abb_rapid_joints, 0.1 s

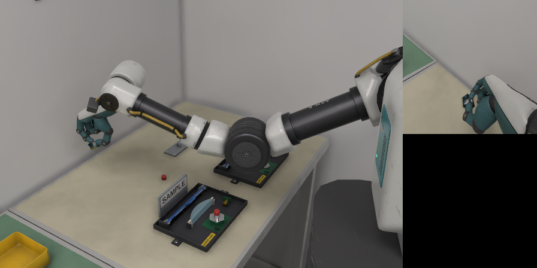R joints 59 -5 59 -13 -76 14, 716 -207 943, 3 -1 -100, 98 -21 3, 2, tips 18 34 106, 19 58 108, 6 45 63, -10 43 56, -22 42 51. Torso joints 306. Base. Camera 217 608 1477, 23 -85 -48, -97 -25 -1
MoveAbsJ [58.9,-5.1,58.9,-13.0,-76.3,14.3], vmax, fine, tool0;
g_MoveTo 2.3;
Set_thumb [17.8,34.1,105.9];
Set_index [18.6,57.8,107.9];
Set_middle [6.2,44.9,62.7];
Set_ring [-10.1,43.0,55.8];
Set_little [-22.0,41.9,50.8];
Set_torso [306.0];
Set_base [0.0,0.0,0.0];

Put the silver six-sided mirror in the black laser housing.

MoveAbsJ [56.8,-5.0,55.6,-13.2,-72.2,15.2], vmax, fine, tool0;
g_MoveTo 0.0;
Set_thumb [17.8,37.4,103.9];
Set_index [19.4,53.1,105.6];
Set_middle [6.2,45.0,62.6];
Set_ring [-10.2,43.2,55.7];
Set_little [-21.5,41.5,51.1];
Set_torso [330.7];
Set_base [0.1,0.0,0.0];
